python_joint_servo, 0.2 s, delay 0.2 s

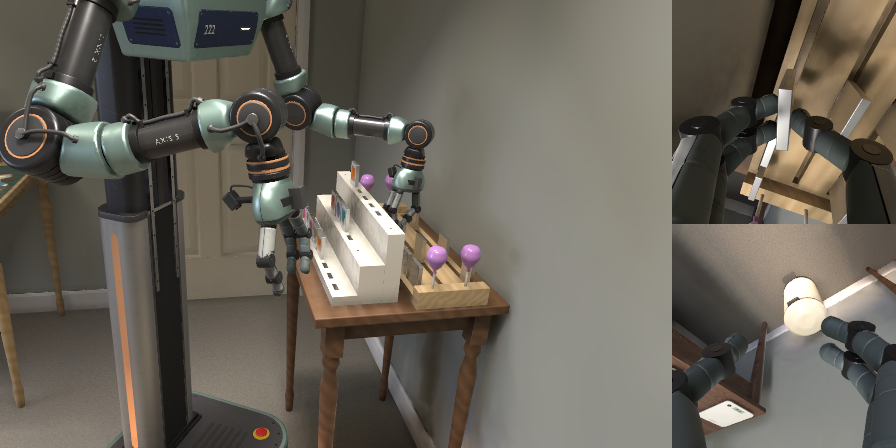R joints -8 32 120 30 -96 -74, 411 -338 265, 21 0 -98, 0 100 0, 56, tips 0 -37 145, 12 36 146, -12 36 146. L joints 10 12 79 18 -95 -134, 450 300 129, -9 -10 -99, 67 73 -13, 5, tips 0 12 145, 12 -10 147, -12 -10 146. Torso joints 928. Base. Camera 692 -994 630, -28 89 -37, 94 33 6
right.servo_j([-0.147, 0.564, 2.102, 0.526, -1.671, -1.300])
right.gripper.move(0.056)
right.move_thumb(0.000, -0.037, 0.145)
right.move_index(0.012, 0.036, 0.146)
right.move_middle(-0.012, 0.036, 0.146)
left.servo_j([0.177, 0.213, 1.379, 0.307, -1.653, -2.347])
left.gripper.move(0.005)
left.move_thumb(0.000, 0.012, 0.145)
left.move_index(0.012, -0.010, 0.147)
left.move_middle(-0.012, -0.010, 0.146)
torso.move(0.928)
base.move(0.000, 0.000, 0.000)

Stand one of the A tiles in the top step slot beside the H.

right.servo_j([-0.147, 0.564, 2.101, 0.526, -1.670, -1.300])
right.gripper.move(0.057)
right.move_index(0.012, 0.037, 0.146)
right.move_middle(-0.012, 0.037, 0.146)
left.servo_j([0.105, 0.292, 1.648, 0.429, -1.741, -1.510])
left.gripper.move(0.000)
left.move_thumb(0.000, 0.001, 0.140)
left.move_index(0.012, -0.002, 0.144)
left.move_middle(-0.012, -0.003, 0.143)
